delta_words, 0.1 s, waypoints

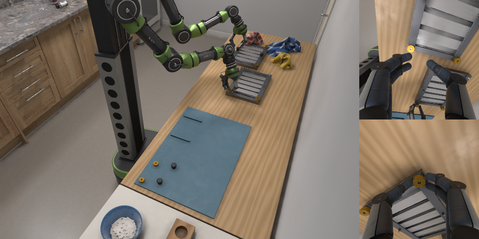R 300 997 1308, -1 100 1, -58 -2 81, 27, tips 0 -23 145, 12 21 146, -12 21 146. L 392 906 1669, 0 100 -1, 95 0 -31, 30, tips 0 24 145, 12 -23 146, -12 -23 147. Base. Camera 1904, 0 69 72, 100 0 0

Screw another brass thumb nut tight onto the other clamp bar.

R right 1 near 2 ccw 36 tipright 1 close 5t500505499i500496499m500497500 L right 0 ccw 1 close 1t500499500i500500500m500501500 B500499500
